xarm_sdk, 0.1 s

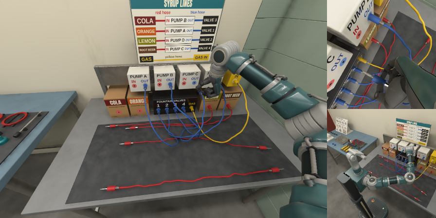R 621 -244 229, 25 59 -77, 0 -79 -61, 4, tips 19 33 107, 19 59 109, 7 45 63, -10 43 56, -22 41 51. Base. Head -6 41. Camera 136 -12 568, 75 -8 -66, -10 -99 0
arm.set_servo_cartesian([620.9, -244.5, 229.2, -141.5, -11.6, -9.0])
arm.set_gripper_position(37)
arm.move_thumb(18.5, 32.8, 107.0)
arm.move_index(18.6, 59.4, 108.5)
arm.move_middle(6.7, 44.7, 63.2)
arm.move_ring(-9.9, 43.2, 55.6)
arm.move_little(-21.7, 41.4, 51.1)
base.move(0.0, 0.0, 0.0)
head.move(-5.9, 41.0)

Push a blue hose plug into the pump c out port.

arm.set_servo_cartesian([620.9, -244.5, 229.0, -141.5, -11.6, -8.9])
arm.set_gripper_position(0)
arm.move_thumb(20.6, 56.0, 91.5)
arm.move_index(23.2, 36.2, 91.3)
arm.move_middle(6.7, 44.5, 63.6)
arm.move_ring(-10.0, 43.5, 55.3)
arm.move_little(-21.3, 41.4, 51.1)
head.move(-5.9, 41.1)
